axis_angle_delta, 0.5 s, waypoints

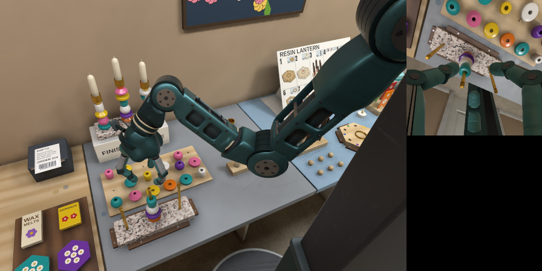R 154 415 192, 0 0 -100, 34 -94 0, 50, tips 0 -34 153, 29 17 152, -29 17 152. Base. Camera -283 315 730, 73 -7 -68, -7 -100 3

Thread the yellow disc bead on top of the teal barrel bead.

position: 6.7 0.8 -13.1; rotation: -0.01 -0.01 -1.00 28.1; gripper: 5.1; thumb: 0.0 0.0 0.0; index: 0.1 0.0 0.0; middle: 0.0 0.0 0.0
base: 0.0 0.0 0.0
